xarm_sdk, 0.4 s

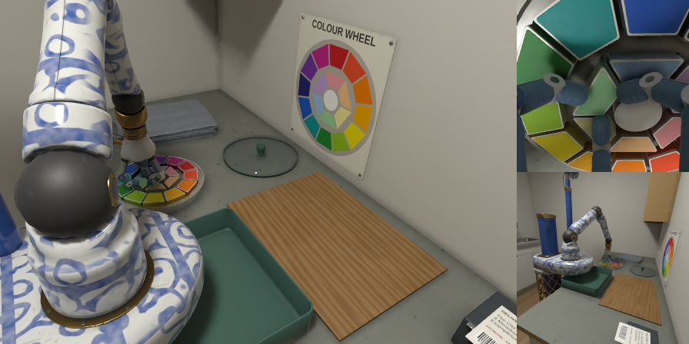R 232 422 32, 0 0 -100, 99 13 0, 29, tips 0 -23 132, 20 10 133, -20 10 133. Base. Camera 71 -413 614, 45 69 -56, 85 -53 3
arm.set_servo_cartesian([231.9, 421.5, 32.3, -180.0, 0.0, 97.2])
arm.set_gripper_position(171)
arm.move_thumb(0.0, -22.6, 132.4)
arm.move_index(20.2, 9.8, 132.6)
arm.move_middle(-19.6, 9.5, 132.7)
base.move(0.0, 0.0, 0.0)

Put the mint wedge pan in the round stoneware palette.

arm.set_servo_cartesian([231.2, 421.3, 50.4, -180.0, 0.1, 97.2])
arm.set_gripper_position(220)
arm.move_thumb(0.0, -27.3, 132.3)
arm.move_index(24.5, 12.8, 132.6)
arm.move_middle(-24.9, 12.5, 132.7)
base.move(0.0, 0.2, 0.0)
